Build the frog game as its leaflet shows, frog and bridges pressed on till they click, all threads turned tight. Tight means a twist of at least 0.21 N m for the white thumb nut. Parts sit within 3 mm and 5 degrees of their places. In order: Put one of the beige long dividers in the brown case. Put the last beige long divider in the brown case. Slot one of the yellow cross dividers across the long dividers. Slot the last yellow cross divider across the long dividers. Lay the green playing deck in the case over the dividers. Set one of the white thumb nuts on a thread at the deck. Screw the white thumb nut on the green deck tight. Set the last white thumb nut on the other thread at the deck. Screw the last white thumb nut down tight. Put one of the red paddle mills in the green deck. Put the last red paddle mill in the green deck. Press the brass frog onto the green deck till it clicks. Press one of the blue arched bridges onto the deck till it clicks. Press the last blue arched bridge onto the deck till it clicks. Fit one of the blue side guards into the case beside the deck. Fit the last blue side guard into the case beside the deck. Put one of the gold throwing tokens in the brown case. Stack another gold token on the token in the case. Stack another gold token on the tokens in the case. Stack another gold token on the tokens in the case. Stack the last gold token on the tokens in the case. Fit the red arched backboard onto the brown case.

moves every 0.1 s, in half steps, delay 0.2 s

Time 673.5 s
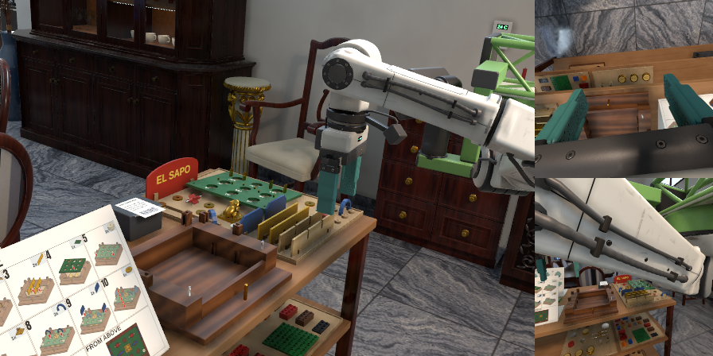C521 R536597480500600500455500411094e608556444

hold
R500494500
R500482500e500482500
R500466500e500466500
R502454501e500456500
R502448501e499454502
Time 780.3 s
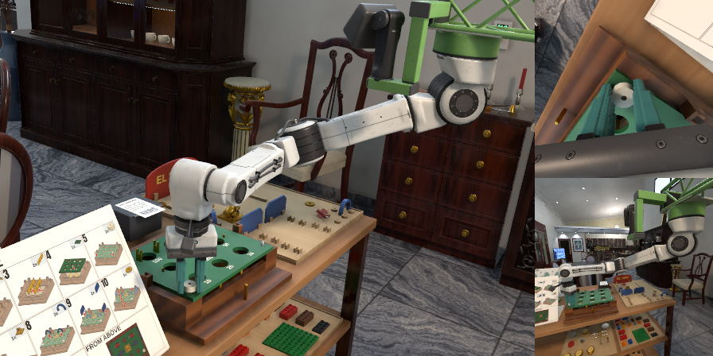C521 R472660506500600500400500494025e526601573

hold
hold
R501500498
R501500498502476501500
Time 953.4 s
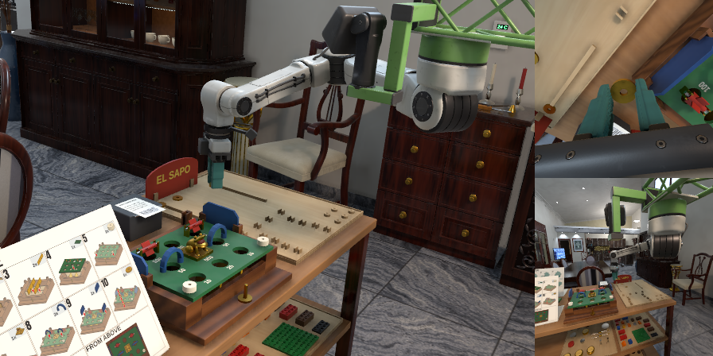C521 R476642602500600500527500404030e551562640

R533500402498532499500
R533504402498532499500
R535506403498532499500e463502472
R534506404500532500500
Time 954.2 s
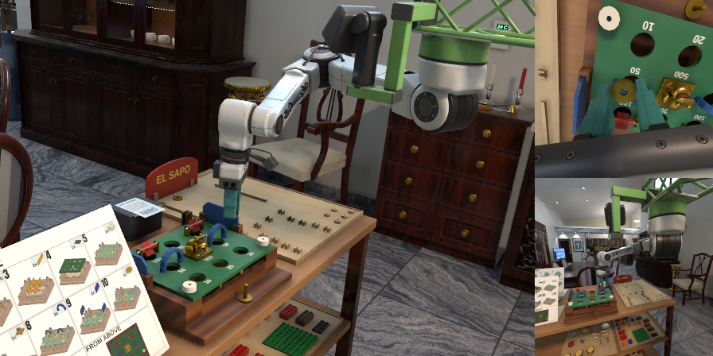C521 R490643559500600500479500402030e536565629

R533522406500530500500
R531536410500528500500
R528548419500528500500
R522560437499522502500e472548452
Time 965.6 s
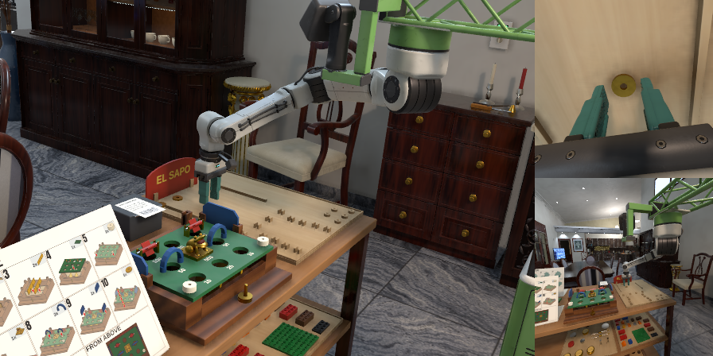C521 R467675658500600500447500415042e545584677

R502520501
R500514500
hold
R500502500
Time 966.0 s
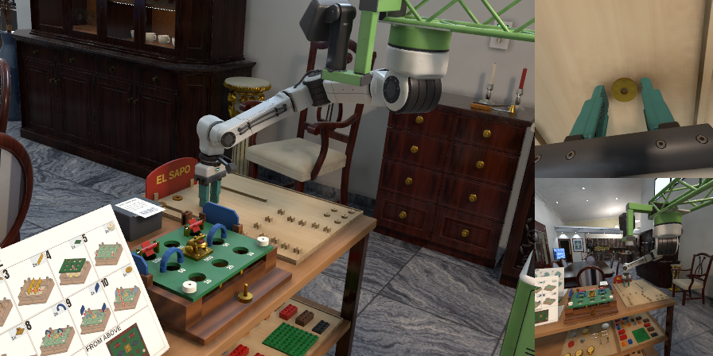C521 R467679658500600500447500415042e545587676

R502500501500500500474
hold
hold
hold
hold
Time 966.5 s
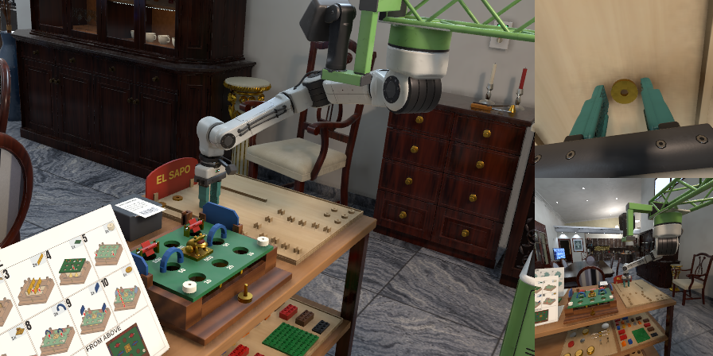C521 R468679658500600500447500415035e545587676

hold
hold
hold
R501472498
R502442492
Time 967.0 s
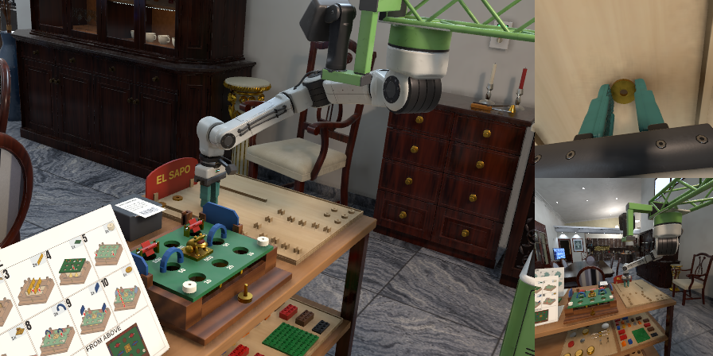C521 R468679658500600500447500415028e545587676

R511422476e512450516
R522418457e512444516
R531424437e511450513
R539436423
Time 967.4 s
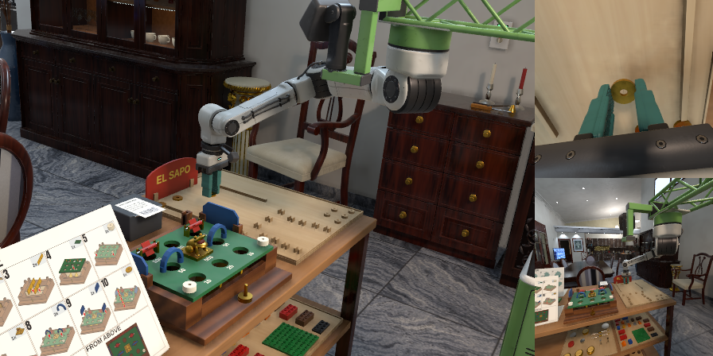C521 R470664653500600501447500415028e547578679

R541446413498500499500
R541454408
R540464406e486482492
R540468403e474486485
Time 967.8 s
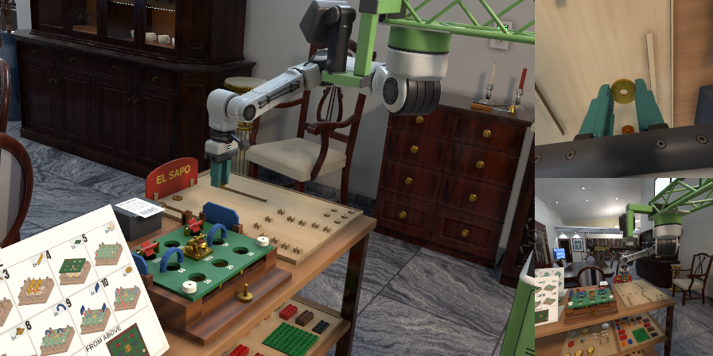C521 R478652636499600500447500415028e548571680

R539474400e467490481
R539478400e460494477
R535478398
R534480397
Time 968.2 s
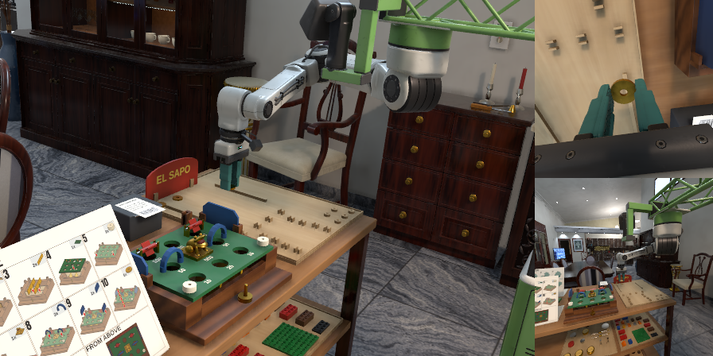C521 R486646614500600500447500415028e542569677

R531484398
R529486397
R527488396e433502436
R526490395e432504429
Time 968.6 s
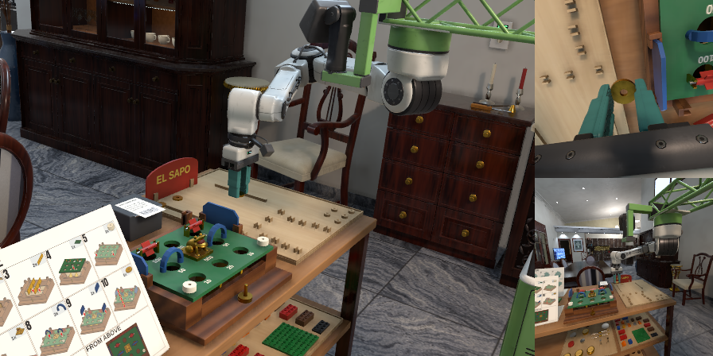C521 R492643592500600500447500415028e529570668

R522494393e434508423
R521500395e438514419
R520500394e441510411
R518506393
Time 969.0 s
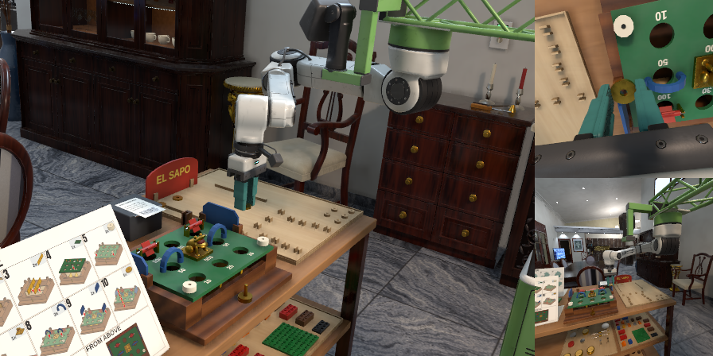C521 R496642568500600500447500415028e514571652

R515516393
R513524397
R510538402e468528399
R508550410
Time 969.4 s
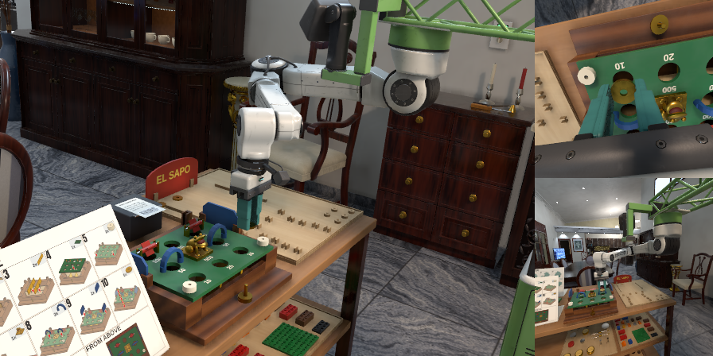C521 R499645545500600500447500415028e503576631

R506564430
R506572450
R502564473e502538469
R500548488
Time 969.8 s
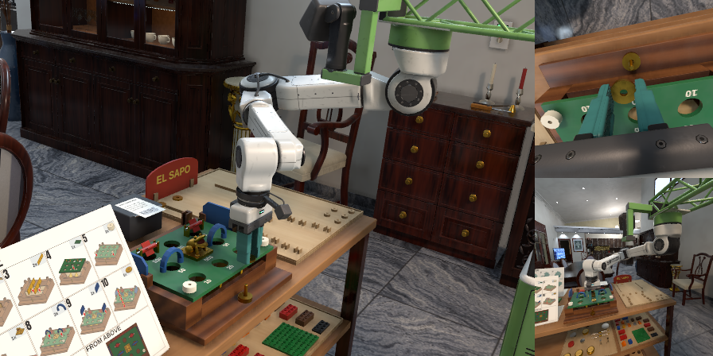C521 R500658529500600500447500415028e500585614

R499526497
hold
R499500502
hold
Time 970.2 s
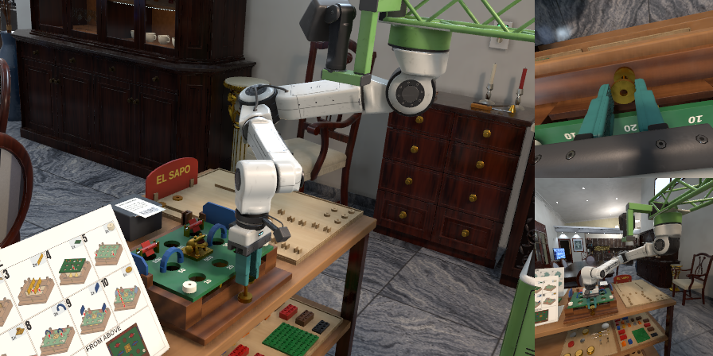C521 R500665528500600500447500415028e500589612

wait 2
R500502500
R500506500
R500508500
R500510500
R500510500
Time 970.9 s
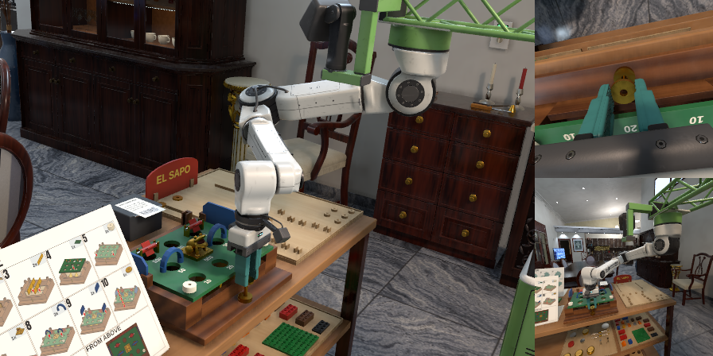C521 R500666528500600500447500415028e501589612

R500510500
R500510500
R500510500
R500510500
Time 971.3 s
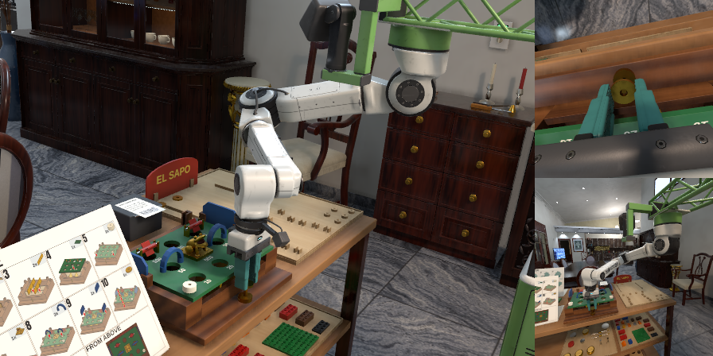C521 R500668528500600500447500415028e501591612

R500510500
R500510500
R500510500
R500512500
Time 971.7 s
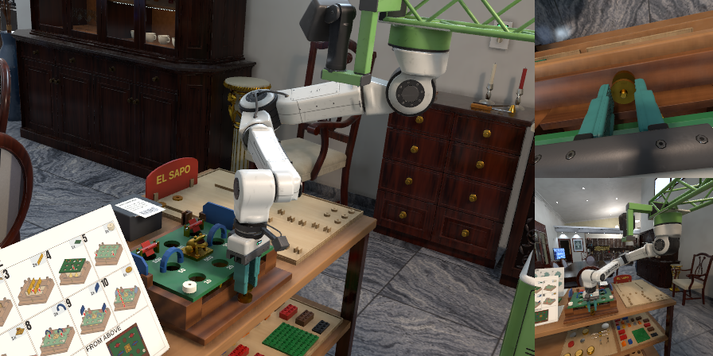C521 R500671528500600500447500415028e501593612

R500512500e500502496
R500510500e500502496
R500508500e500502496
R503508499
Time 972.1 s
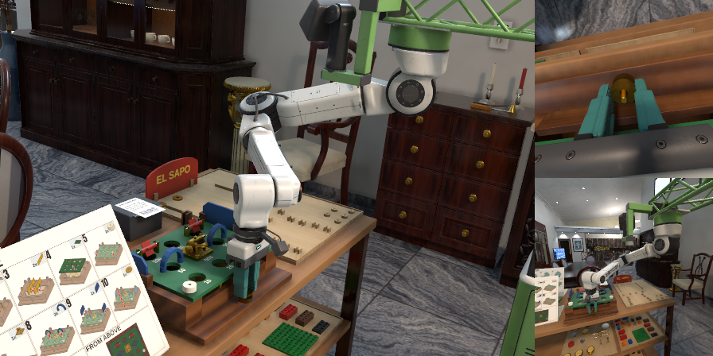C521 R500673528500600500447500415028e502593611

hold
hold
hold
R502500501
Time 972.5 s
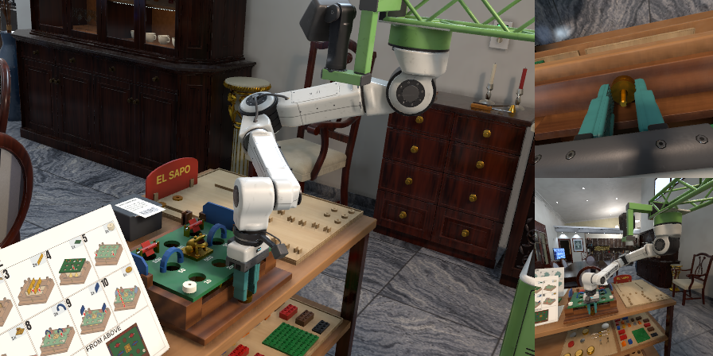C521 R500674528500600500447500415028e502594611

R502500501501500498510
hold
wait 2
R500498500
hold
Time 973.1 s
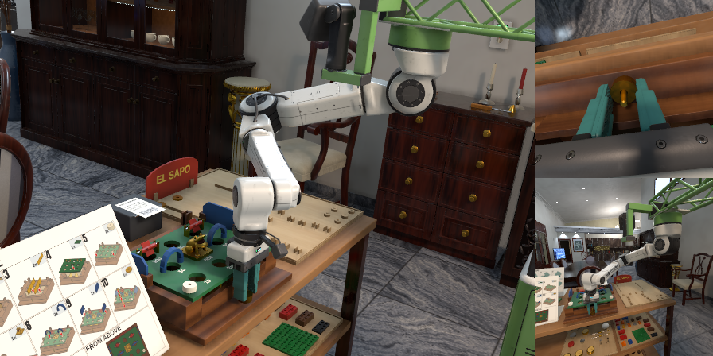C521 R500674528501600500447500415038e502594611

hold
hold
R500472500
R499442502499500502503
R495418509e489448515
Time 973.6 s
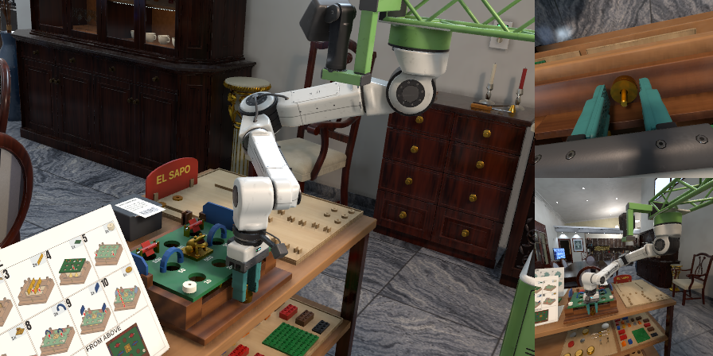C521 R500672528501600500447500415038e501593612

R491408520502500501500
R482410540503500502500
R473422563502500504500
R465438581504500505500e512448571
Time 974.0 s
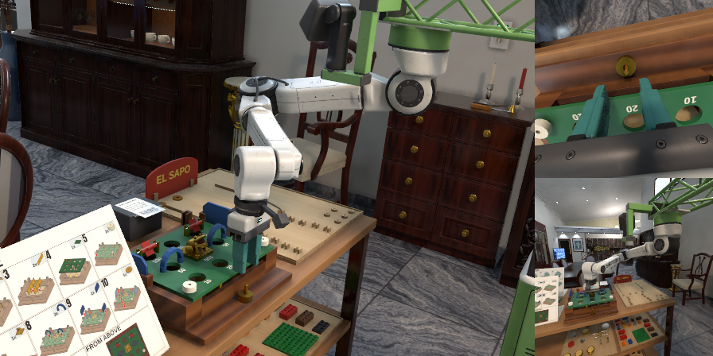C521 R498654533499600501447500415041e500581617

R461452588504500505500e519454575
R458466593504500505500e526464579
R456476597504500505500e533470583
R455482599503500506500e536474578
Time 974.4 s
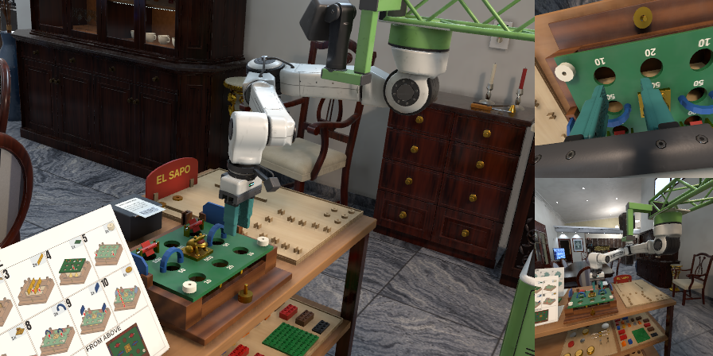C521 R490643552495600503447500415041e505572634

R455486599505500507500e537478572
R455492599506500506500e539484569
R455492599503500506500e545484567
R456500601503502506500e547490564
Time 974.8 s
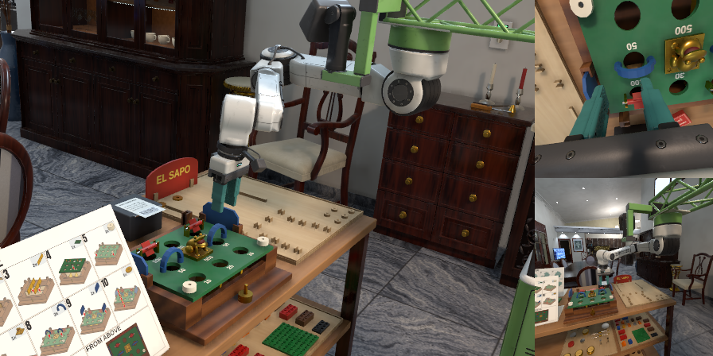C521 R481639573491599506447500415041e513567650

R456502601503502506500e546492556
R455504599506500506500e540490546
R455504599505500507500e541496542
R455506599503500506500e542498543
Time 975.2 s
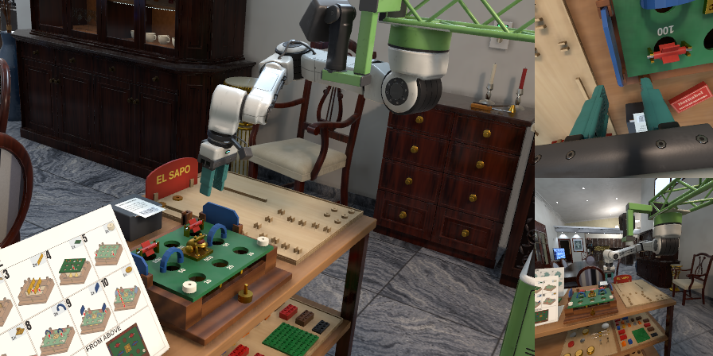C521 R471640595486599509446500416041e523565662

R456508601503500506500e539498536
R455510599505500507500
R456514597505500507500
R456516597503500506500
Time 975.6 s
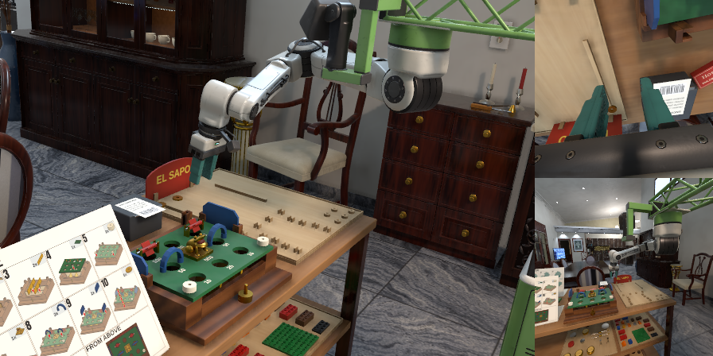C521 R462642617482598512447500416041e532565670

R457518600503500506500e526510519
R456524597505500507500e517508514
R457526595505500507500e513516510
R458532593503500506500e512522507
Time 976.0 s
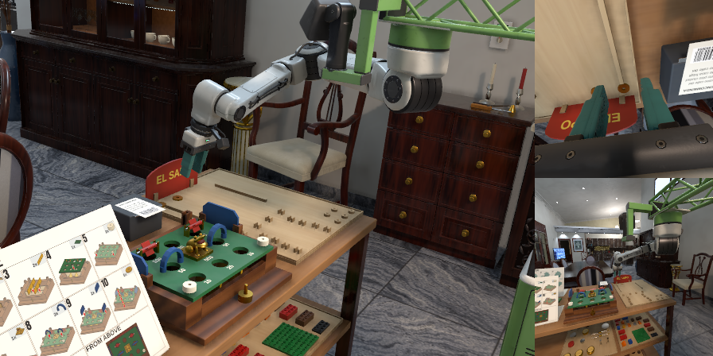C521 R453646639477596514447500415041e537568674

R460542590503500506500e503532502
R461554584503500506500e499540497
R466564575503500506500e497546494
R473570558e491548488
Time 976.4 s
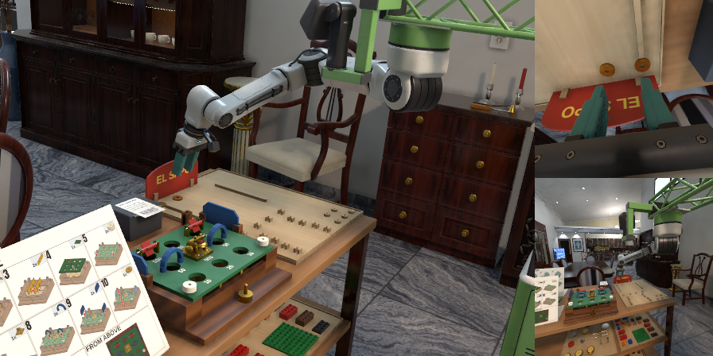C521 R445656659474595517447500415041e538574674

R481578542502500504500e488552484
R487566523
R496548507
R498526499
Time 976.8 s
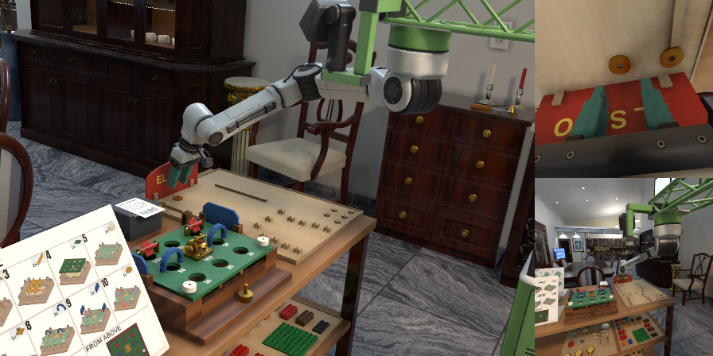C521 R441671669471594518447500415041e536584672

hold
hold
hold
R501472498500498500500
R501442498500496500500e508460514
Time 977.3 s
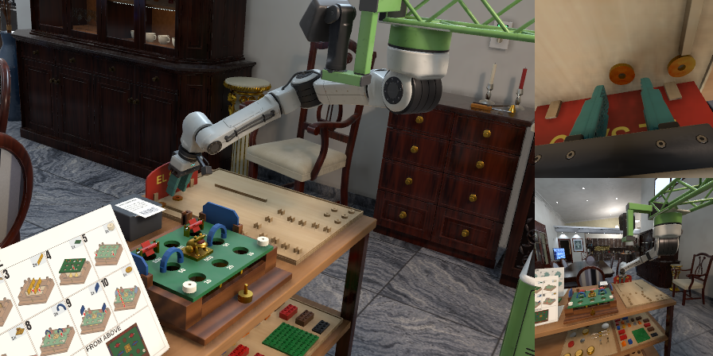C521 R440674669471594518447500415041e536587671

R501414498498490499500e506440517
R499404497498484496500e507436516
R501406498499474495500e506438513
R499416497497466494500e508444509
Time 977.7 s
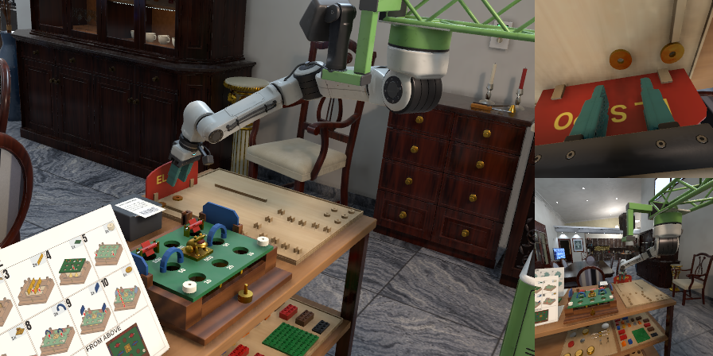C521 R440660669470594516451500413041e538576674

R499434497497462494500e506456506
R502452497498462492500
R501464498500462493500
R502474497500462493500
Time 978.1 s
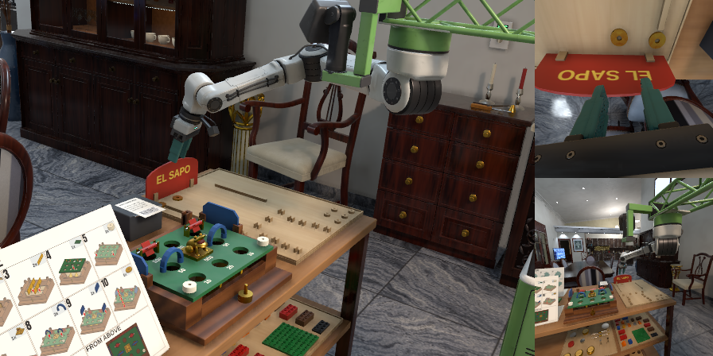C521 R440644668472596507475500403041e540566675

R501478498500464493500
R501482498500464493500
R502486497501462491500
R502488497502462492500e485492489
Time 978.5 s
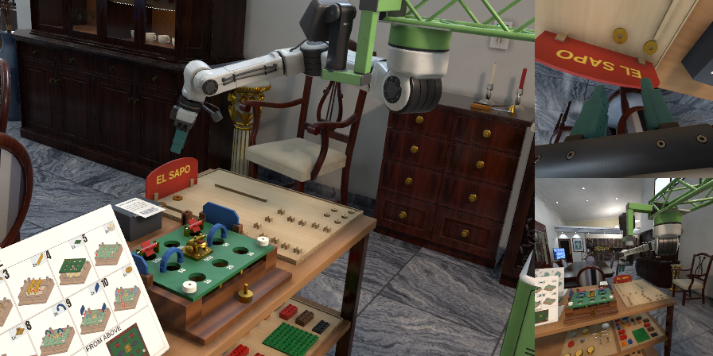C521 R441639668476597499502500400041e539564675

R503492499502462492500e484494488
R503496499502462492500e488498489
R503498499503464495500
R501498498503464495500
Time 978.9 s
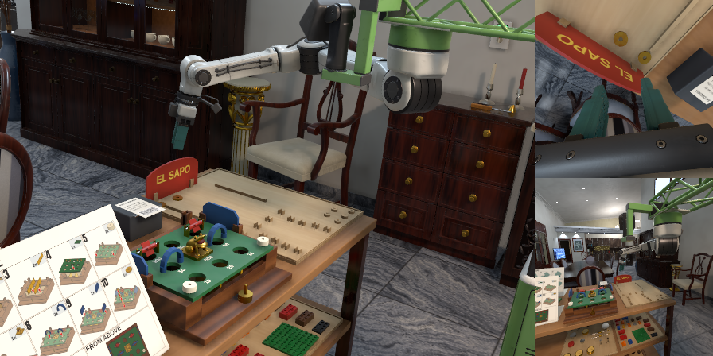C521 R441637668483598494531500405041e535564673

R502500501504462493500
R502502501504462493500
R502502501506464494500
R503504499506464494500
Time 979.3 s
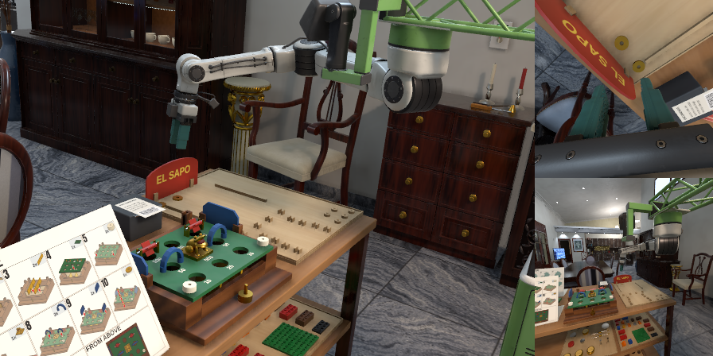C521 R441637668489599493556500417041e532565670

R503506499506462494500
R502506501505462496500e486498488
R502506501506462497500
R502506504506464497500
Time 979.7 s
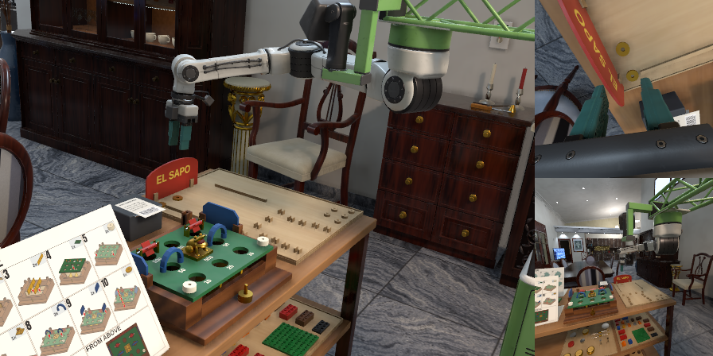C521 R442638668496600494577500436041e529566668

R501506503506464497500
R499506502508464498500
R500506500508462498500
R502508501508462498500e491498495
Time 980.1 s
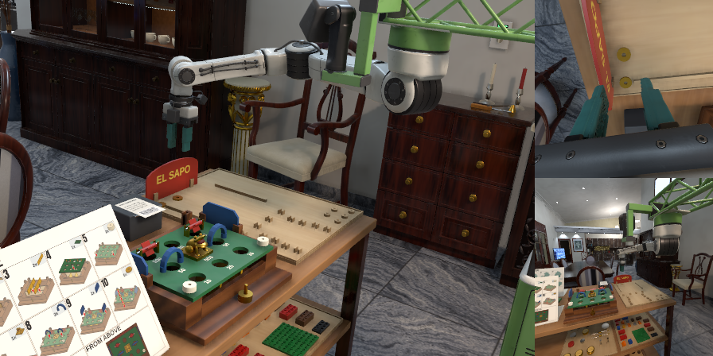C521 R442639668499600498592500460041e527567666

R501508503507464500500e497494498
R501506503507464500500
R501508503507462500500
R499506502507462500500
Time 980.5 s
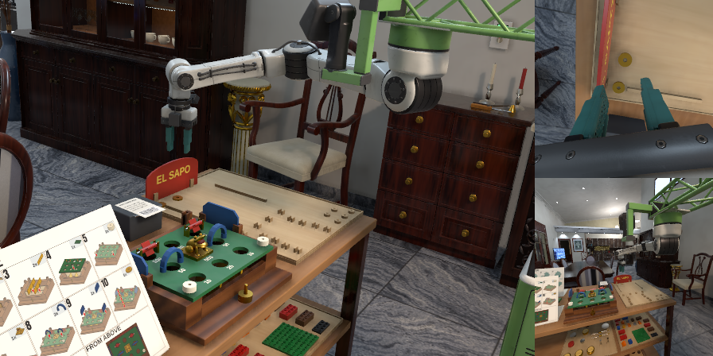C521 R442641669500600504599500487041e527566665

R499506502507464500500
R499508502506464501500
R499508502508462502500
R499506502508462502500e509496508
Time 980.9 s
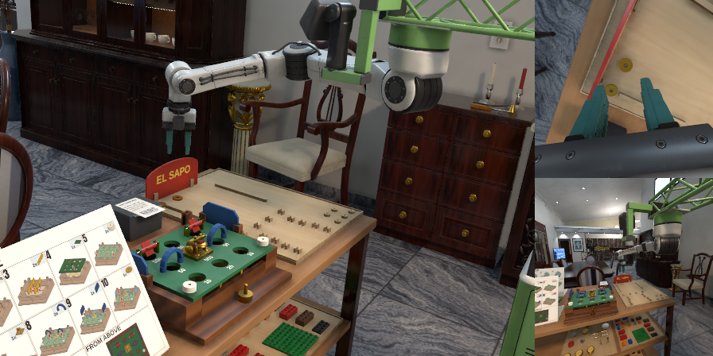C521 R442643669499600509599500515041e527567666

R497508501507462504500
R496508502507464504500
R499512502505464503500
R498514499505464503500e511502509
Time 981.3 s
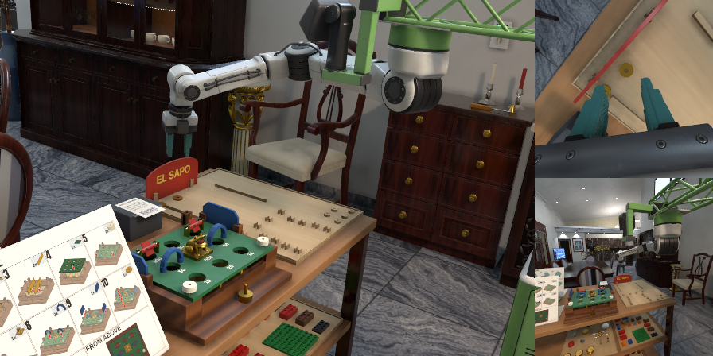C521 R441645669493599514590500543041e529568668

R499520502504466505500e508504509
R498522499504472505500
R500516500503484502500
hold
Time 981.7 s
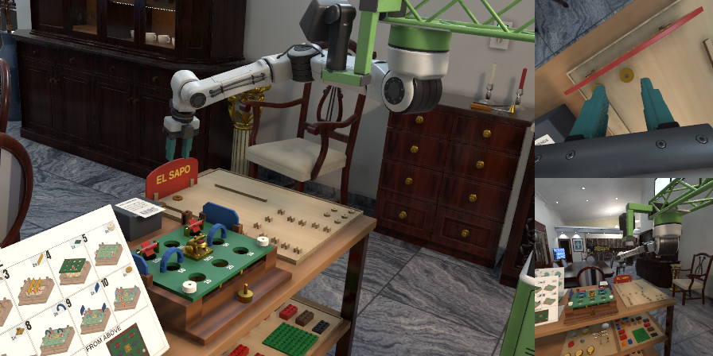C521 R441648670487598515576500565041e531569670

hold
hold
R499504502510500510500
R499510502520500521500
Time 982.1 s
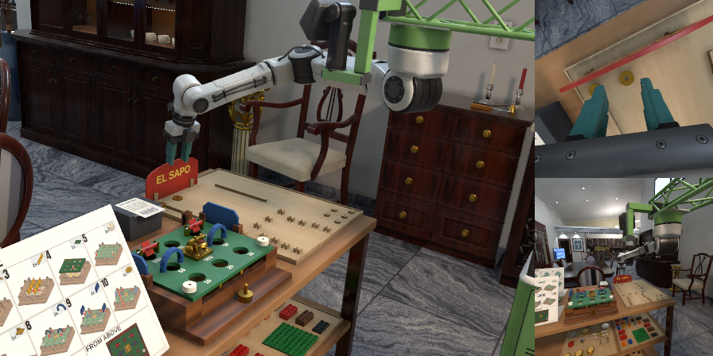C521 R441650670486598516573500568041e531569670

R500528500514500515500
R499546497505500507500
R500554500e494530494
R500554500500500500500
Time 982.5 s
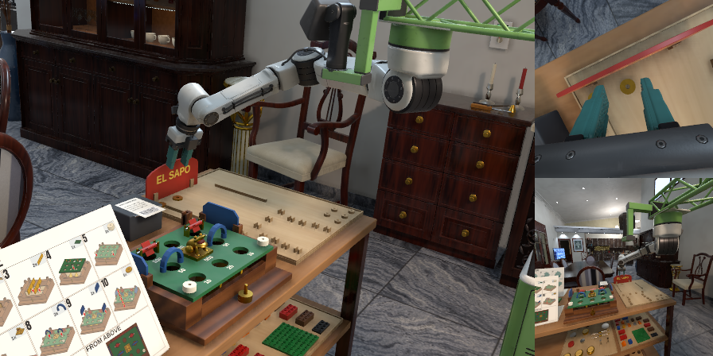C521 R440656670477594525573500568041e534573671

R501552498
R501554498
R500552500
R500552500
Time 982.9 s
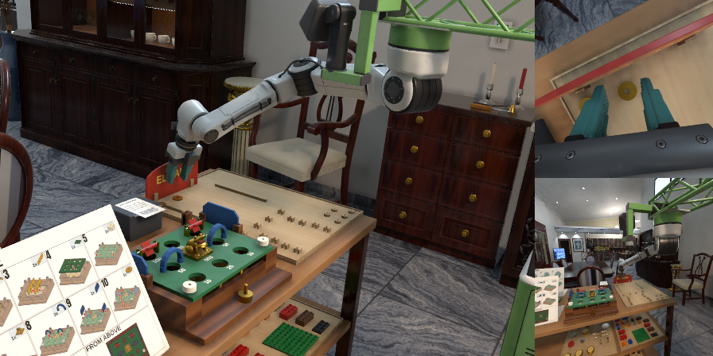C521 R441668670477594525573500568041e533580669

R502544501
R501532498
R498516499
R500506500
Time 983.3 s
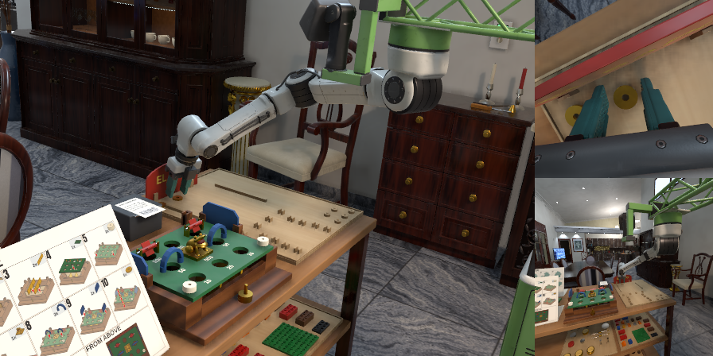C521 R441677670477594525573500568041e532587667

hold
R502498501500500500474
hold
R500498500
hold
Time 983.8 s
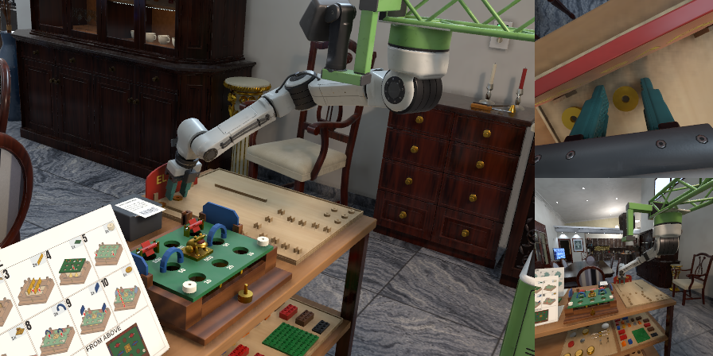C521 R441678670477594525573500568041e532587667

hold
hold
hold
hold
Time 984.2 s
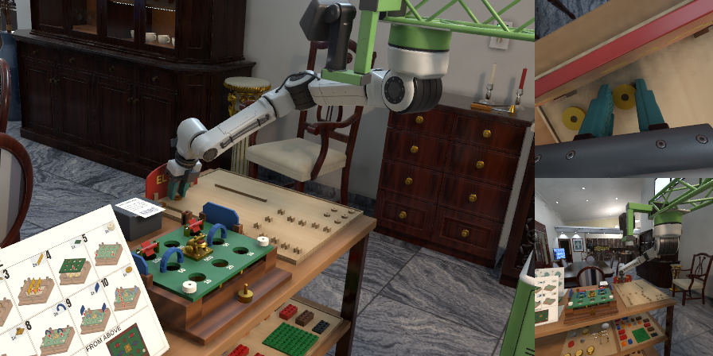C521 R441678670477594525573500568028e532587667

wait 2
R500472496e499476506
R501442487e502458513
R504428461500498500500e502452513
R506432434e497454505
